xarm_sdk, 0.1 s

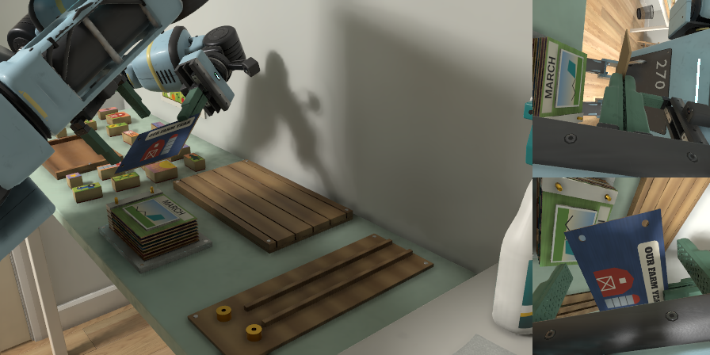R 376 58 970, 52 -11 -85, 74 55 38, 110. L 469 15 988, -74 -55 -38, -52 11 85, 1. Base. Camera 40 -853 1278, 52 76 -39, 81 -58 -5
right.set_servo_cartesian([375.7, 57.9, 969.6, 155.7, 21.5, 116.8])
right.set_gripper_position(850)
left.set_servo_cartesian([468.8, 14.9, 988.4, 114.2, -21.2, -62.9])
left.set_gripper_position(5)
base.move(0.0, 0.0, 0.0)

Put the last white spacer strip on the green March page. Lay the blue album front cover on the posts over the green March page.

right.set_servo_cartesian([379.7, 56.3, 956.6, 155.7, 21.5, 117.4])
left.set_servo_cartesian([469.0, 14.8, 988.4, 114.3, -21.2, -62.9])
left.set_gripper_position(0)
base.move(-0.1, 0.0, 0.0)
